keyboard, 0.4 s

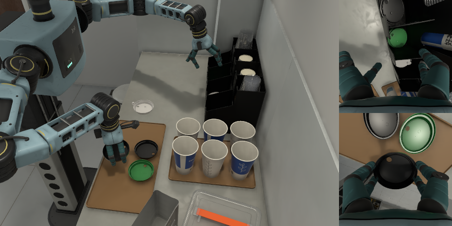R -186 755 648, 1 99 11, 27 10 -96, 80, tips 18 -48 131, 19 48 131, -19 49 132, -19 -49 132. L 166 674 1086, 29 96 -4, 91 -29 -29, 112, tips 18 56 131, 19 -92 115, -19 -40 131, -19 63 131. Base. Camera 855, 0 67 74, 100 0 0

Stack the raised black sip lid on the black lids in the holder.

R> d49 r39 w75 i25 e6 l1 x15 L> a53 r12 s24 k21 j4
